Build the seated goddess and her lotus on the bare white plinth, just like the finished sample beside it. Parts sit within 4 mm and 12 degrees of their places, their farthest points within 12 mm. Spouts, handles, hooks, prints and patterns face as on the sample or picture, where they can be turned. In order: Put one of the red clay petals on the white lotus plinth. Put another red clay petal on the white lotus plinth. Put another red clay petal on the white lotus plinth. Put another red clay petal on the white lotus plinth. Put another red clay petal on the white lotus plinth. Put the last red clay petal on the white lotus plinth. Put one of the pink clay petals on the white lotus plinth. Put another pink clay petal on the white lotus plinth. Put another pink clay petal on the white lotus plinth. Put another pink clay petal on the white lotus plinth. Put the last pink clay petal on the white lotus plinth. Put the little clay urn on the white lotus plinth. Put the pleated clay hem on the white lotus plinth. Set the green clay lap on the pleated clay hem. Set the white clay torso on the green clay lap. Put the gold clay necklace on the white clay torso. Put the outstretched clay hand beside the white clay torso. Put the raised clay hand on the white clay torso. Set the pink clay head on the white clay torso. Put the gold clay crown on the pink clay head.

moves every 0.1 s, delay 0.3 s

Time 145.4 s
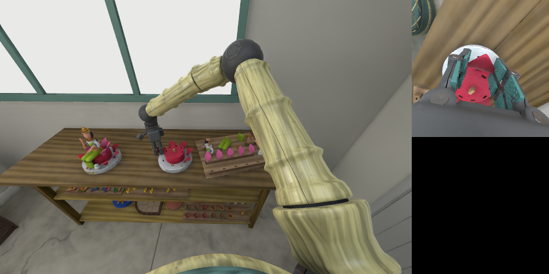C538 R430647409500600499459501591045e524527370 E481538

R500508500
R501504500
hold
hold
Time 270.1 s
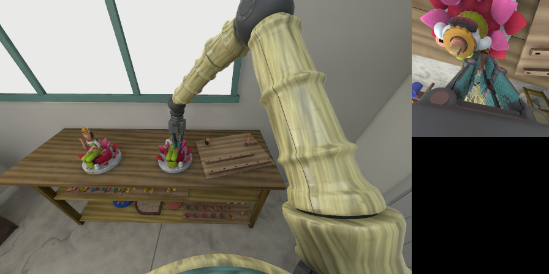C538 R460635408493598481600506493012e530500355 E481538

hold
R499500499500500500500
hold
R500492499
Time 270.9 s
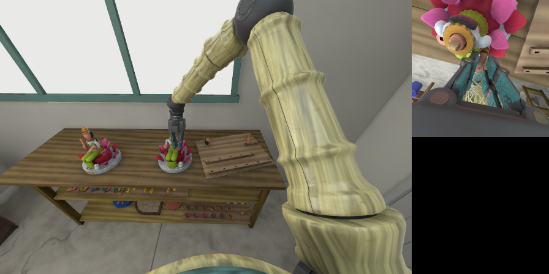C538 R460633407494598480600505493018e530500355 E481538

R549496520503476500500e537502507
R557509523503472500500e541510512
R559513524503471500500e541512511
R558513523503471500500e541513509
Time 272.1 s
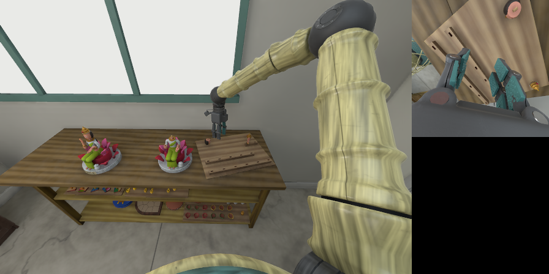C538 R521633433506600493553503585050e577506358 E481538

R553511522502473503500
R548511519501475503500
R542510516501479502500
R532509513501483501500
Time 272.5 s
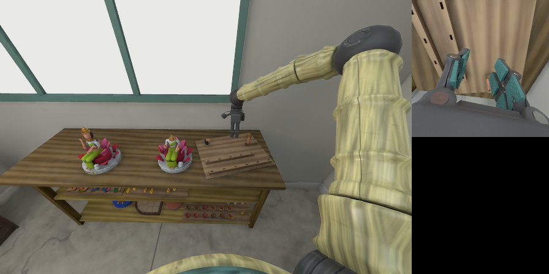C538 R546638443504600499512501599050e598517358 E481538

R522508509501488501500e515516499
R514507506500492500500e511514500
R509505503500495500500e506508500
R504502502
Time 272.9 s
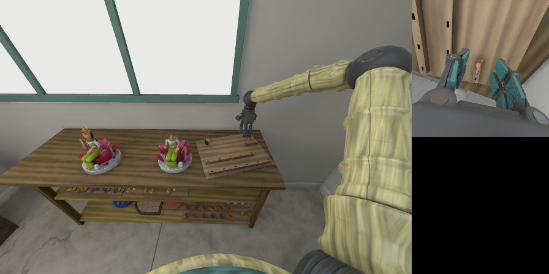C538 R563643450501600500482500598050e611527356 E481538

R501500500
hold
hold
hold
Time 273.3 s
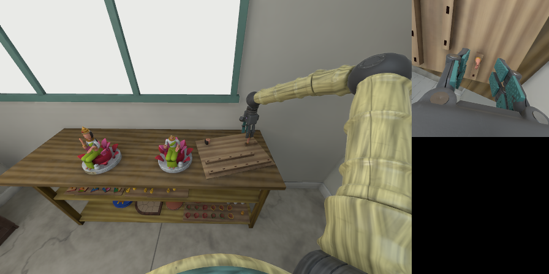C538 R567645452500600500476500597050e614531356 E481538

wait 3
R498499500
hold
hold
R500501499500499500473
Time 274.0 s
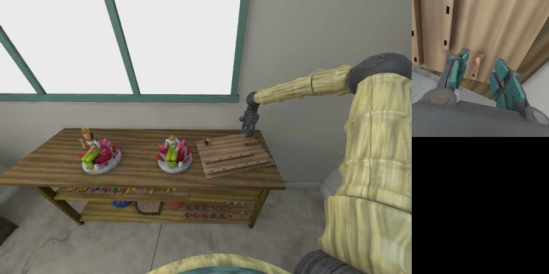C538 R567645452500600500476500597050e614531356 E481538

R500508498
R499515498
R499519498
R500519499
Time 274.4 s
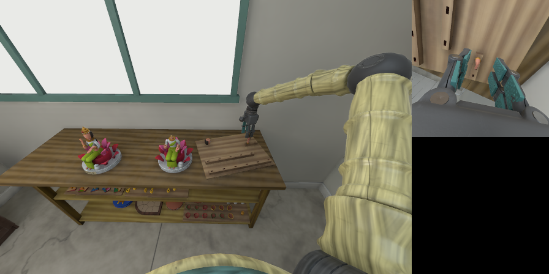C538 R566645452500600500476500597036e614531357 E481538

R500516499
R500511499
R499505500
hold
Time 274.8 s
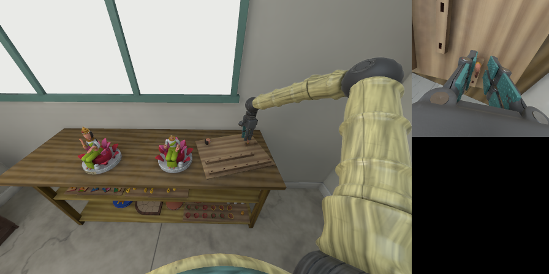C538 R566654451500600500476500597023e613534359 E481538

hold
R500499499500500500477
hold
hold
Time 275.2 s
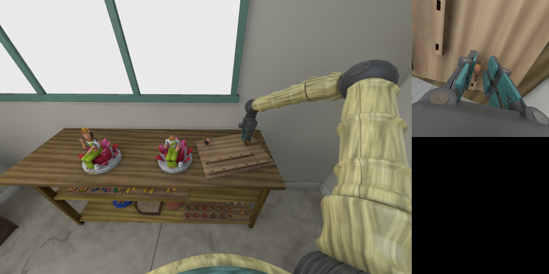C538 R566656451500600500476500597023e612535359 E481538

hold
hold
hold
R499498499
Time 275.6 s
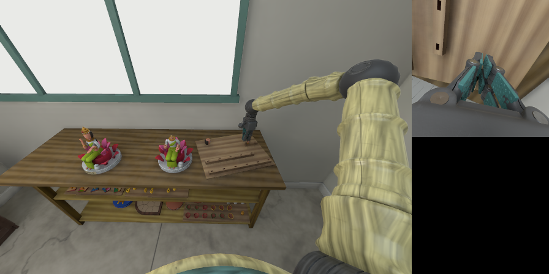C538 R566656451500600500476500597005e613535359 E481538

R499496499
R499495500
R499493500
R499492500
R499492499
R500494499
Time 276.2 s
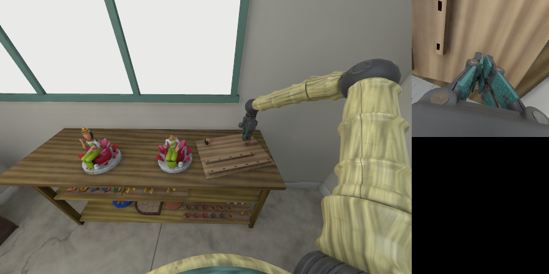C538 R566655451500600500476500597005e613534359 E481538

hold
hold
hold
hold
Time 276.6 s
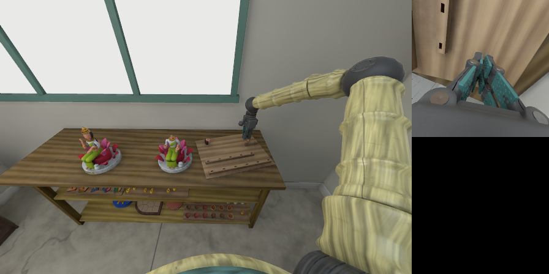C538 R566652451500600500476500597005e613533358 E481538

R492490498e502498498
R483480495e499490496
R469476491501502501500
R454476487500503501500
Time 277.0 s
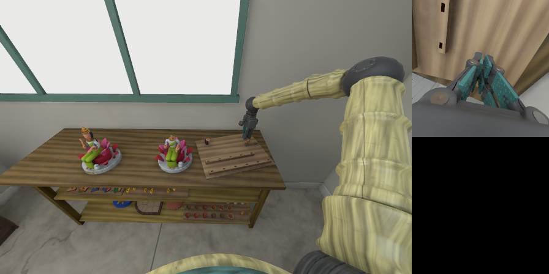C538 R566652451500600500476500597005e613533358 E481538

R445476485500504500500
R441477483500504500500e473478503
R440477482500504501500e473481503
R441478483500504501500e471481502
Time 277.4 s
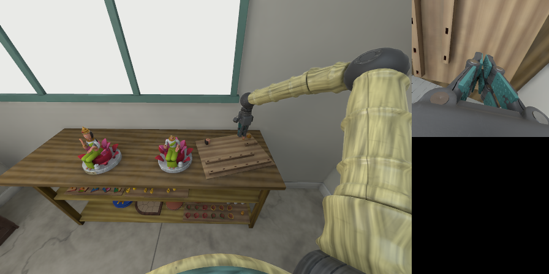C538 R554643448499600501478499598005e609527358 E481538

R441478484500504501500e468480502
R440477483500504501500e467480501
R440477482500504501500e466481500
R440477482500504501500e464483500
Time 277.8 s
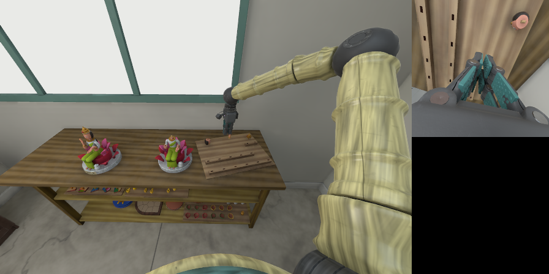C538 R528634440499600501484499599005e596517359 E481538

R441478483501504501500e464484499
R440478484501504501500
R440477483500504501500
R440477483500504501500
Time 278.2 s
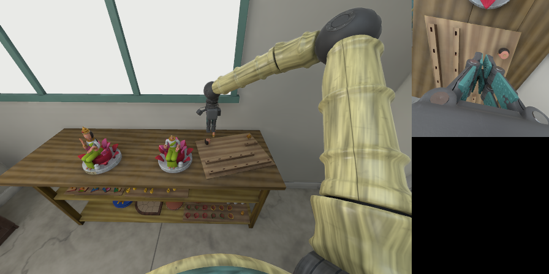C538 R499623432498600502491498600005e576507359 E481538

R440477483500504501500e462488496
R441478483501504501500e462491496
R440482483501504502500
R441488483500504502500
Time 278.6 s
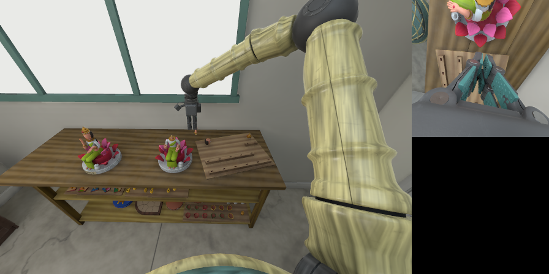C538 R476614425497600502497497600005e562502358 E481538

R449503485500504501500
R459519488501503500500
R475526493
R487526497500501501500e488513508
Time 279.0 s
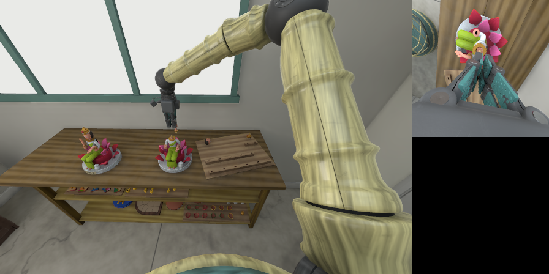C538 R450607418496600503503497600005e544498356 E481538

R495521499
R498516500
R499512499
R499508499
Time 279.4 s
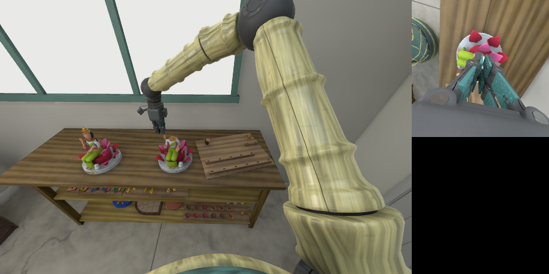C538 R438616414496600504506496600005e532502357 E481538

R500504499
hold
hold
hold
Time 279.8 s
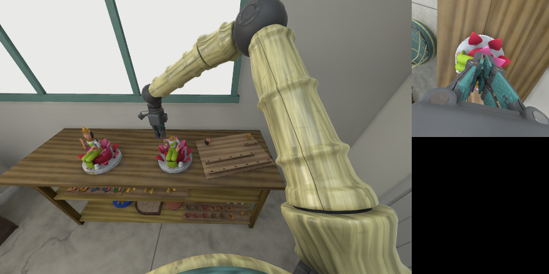C538 R437622414496600504506496600005e530505359 E481538

R500500500
hold
R501501500
R501500500
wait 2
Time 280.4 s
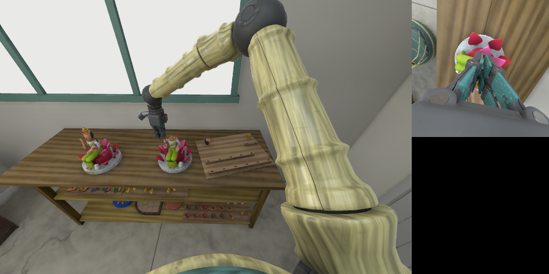C538 R437623414496600504506496600005e530505359 E481538

R500500500
hold
R499502499
R497504498500500499500
R496505498500500498500
R497504499500500498500
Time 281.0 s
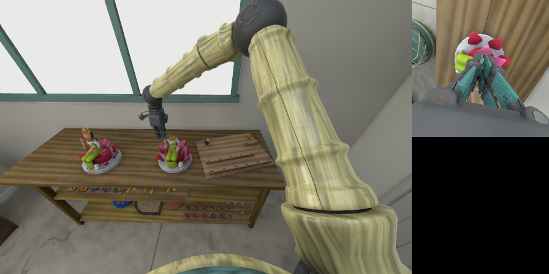C538 R437623414496600504506496600005e530505359 E481538

R498504499
R500505500500500499500
R500506500
R498505499501500498500
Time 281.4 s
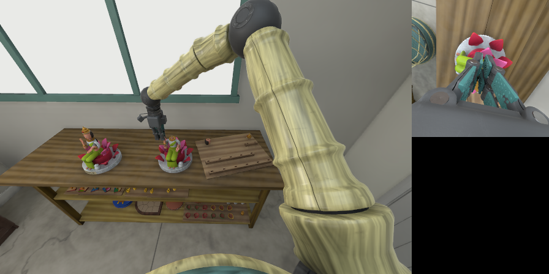C538 R436625413498600504506496600005e527506359 E481538

R498505499502500497500
R498505499502501497500
R499506499501501498500
R499506500501500498500
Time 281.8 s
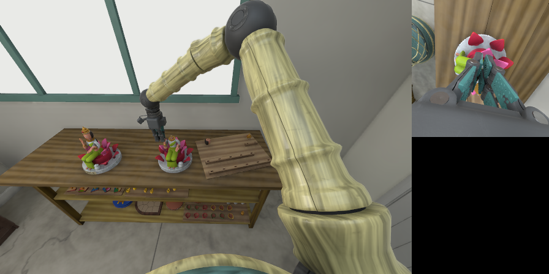C538 R436627413501600505506495600005e524507359 E481538

R499507500
R500506500500500500500
R501507500
R501509500
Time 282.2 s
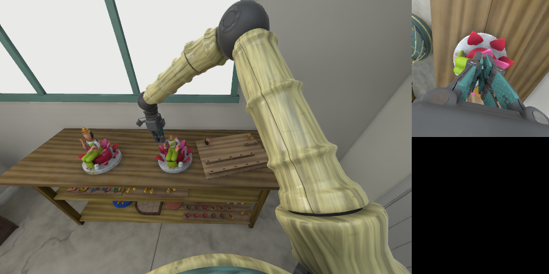C538 R435629413504600506506494600005e521507358 E481538

R501511500
R500501501500500500500
hold
hold
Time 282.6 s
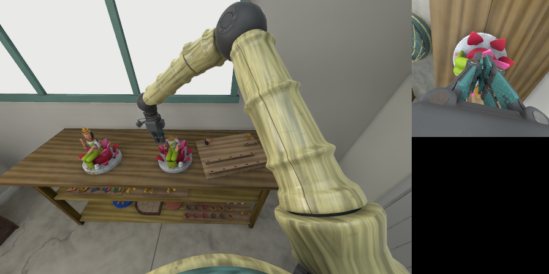C538 R435630413505600507506493600005e520507358 E481538

R501501500500500501500
hold
hold
R500500500
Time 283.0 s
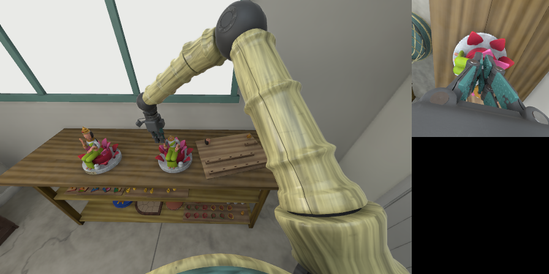C538 R435630413504600507506493600005e520507358 E481538

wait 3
R500500500500500500510
R500500500500500500508
hold
hold
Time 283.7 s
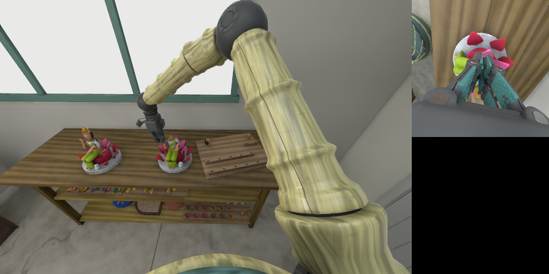C538 R435630413504600506507493600005e520507358 E481538

hold
R500491500
R502481501499500501540
R512473507499498501540
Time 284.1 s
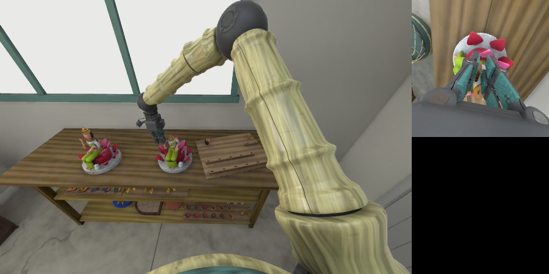C538 R435630413504600506507493600014e520507358 E481538

R524472515499496500538
R536479524499493500500
R546491530499491501500e544506512
R550506533499491501500e545514516
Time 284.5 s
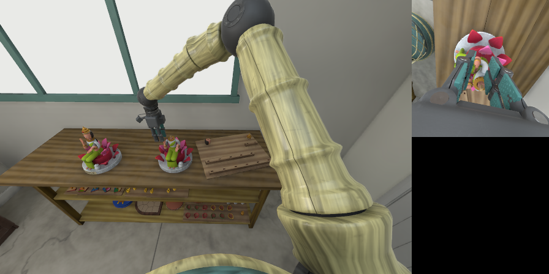C538 R439621415503600506504494600053e527503357 E481538

R550517533498491500500
R545525530498491500500
R543531528499492500500
R543534528500492500500
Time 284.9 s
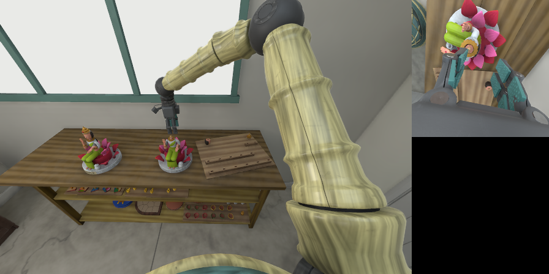C538 R458619428501600504492496600056e545508363 E481538

R543534528499492501500e527530515
R541533527499492501500e527531514
R540532526499493500500e523529512
R534528522500494500500e517525510
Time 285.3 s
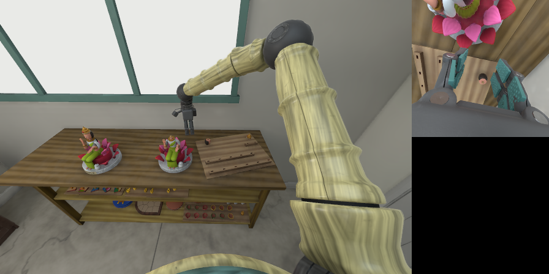C538 R475631440501600503480498598056e554516368 E481538

R528525518500495500500e514522508
R521519514500496500500e510518506
R515515510500497500500
R509511505
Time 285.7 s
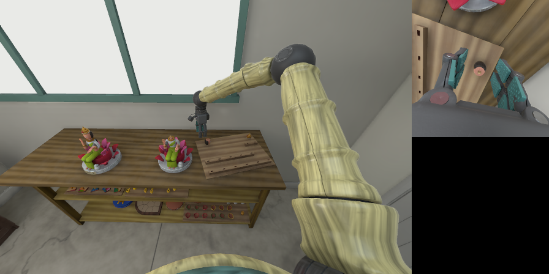C538 R494646452499600500469499595056e566531374 E481538

R505507503
R502503501500499499500
R500501500
hold
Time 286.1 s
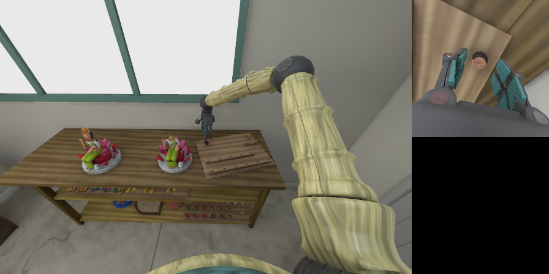C538 R500652456499600500465500594056e568535375 E481538

hold
hold
hold
hold
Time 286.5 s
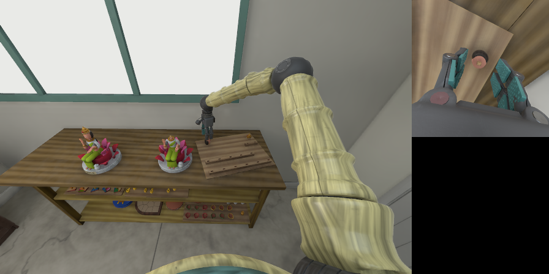C538 R500653457500600500464500593056e567536376 E481538

R499499499
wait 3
R499509499501506500500
R499519499501511500500
R499524499500509500500
R499523500500506500500
R500519500
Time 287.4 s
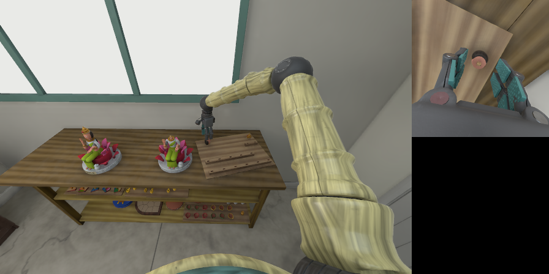C538 R500654456500600500468500595056e567536376 E481538

R500514500
R500506500
R500501499
R500499499500500500470
